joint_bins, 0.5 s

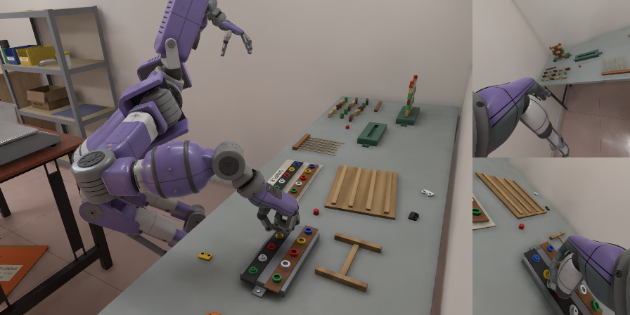R joints 147 120 -104 114 76 -61 9, 358 -546 35, 0 0 -100, 97 -25 0, 0, tips 15 41 106, 19 50 107, 7 45 63, -10 43 56. L joints 53 101 31 118 104 -94 33, 391 349 309, 0 0 -100, -100 0 0, 96, tips 15 12 123, 21 -106 124, 4 -106 125, -13 -107 122. Torso joints 264. Camera 202 -1178 541, 9 90 -43, 99 -13 -6

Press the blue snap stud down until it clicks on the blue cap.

125 115 124 140 115 130 158 0 127 121 131 127 135 131 128 127 129 128 128 129 128 128 128 128 128 128 128 255 128 128 128 128 128 128 128 128 128 128 128 128 128
